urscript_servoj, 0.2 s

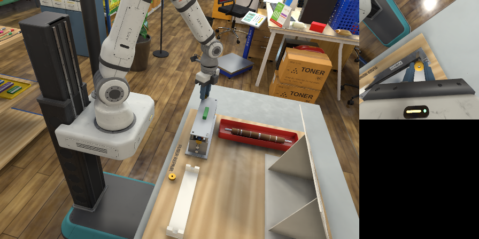R joints -36 15 127 -1 37 65, 385 234 138, 1 0 -100, 47 88 1, 23. Torso joints 484. Base. Camera 439 -695 733, -13 77 -63, 97 23 7
servoj([-0.6297, 0.2632, 2.2195, -0.0146, 0.6471, 1.1351])
rq_move(201)
set_torso([0.484])
set_base([0.000, 0.000, 0.0000])

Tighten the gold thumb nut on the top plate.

servoj([-0.6298, 0.2630, 2.2208, -0.0044, 0.6507, 1.3626])
rq_move(220)
